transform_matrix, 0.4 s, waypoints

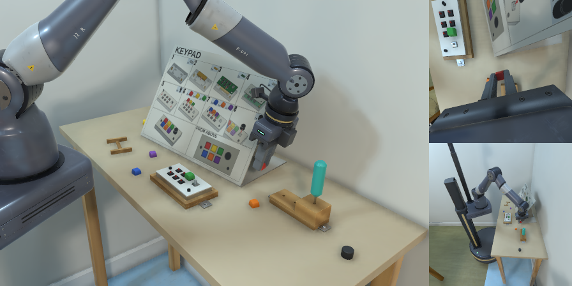R 367 -414 884, 7 27 -96, 97 -24 0, 18. Camera -389 -670 1308, 81 40 -43, 45 -89 1
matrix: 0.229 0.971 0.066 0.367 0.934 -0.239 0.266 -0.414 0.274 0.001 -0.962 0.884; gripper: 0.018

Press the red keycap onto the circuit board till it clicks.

matrix: 0.405 0.907 0.114 0.328 0.872 -0.421 0.250 -0.269 0.275 -0.002 -0.962 0.883; gripper: 0.009
